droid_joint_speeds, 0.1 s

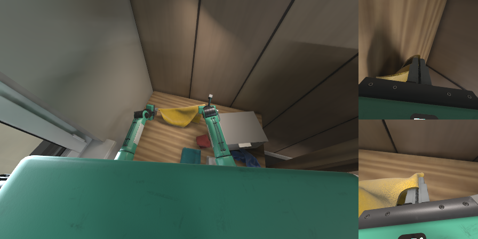R joints 12 -2 -12 85 -14 -51 12, 691 -160 987, 75 -3 -66, 4 -99 10, 3. L joints 12 7 -6 75 27 -37 71, 693 219 924, 74 -25 -63, 62 -11 77, 2. Torso joints 926. Base. Head 3 58. Camera 124 4 1702, 53 3 -85, 5 -100 0

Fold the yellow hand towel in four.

[0.20, -0.15, 0.08, -0.52, 0.01, 0.24, 0.17, 0.99, 0.18, -0.06, -0.01, -0.35, 0.02, 0.10, -0.03, 1.00, 0.000, 0.000, 0.000, 0.00, 0.00, 0.00]
